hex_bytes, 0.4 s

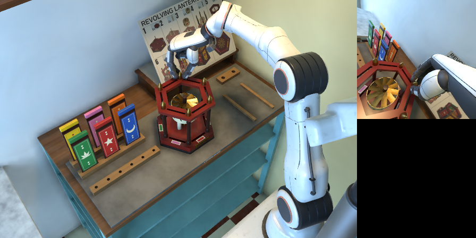R -11 896 1010, -9 99 -7, -93 -6 36, 12, tips 21 51 176, 34 83 179, 8 84 178, -14 58 83, -30 55 77. Base. Camera 1129, -2 75 66, 100 2 0

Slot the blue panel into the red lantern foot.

800800800800800800CDF7FE7AE8007FF8577F280D8567F38037D584B7FE80381D800800800
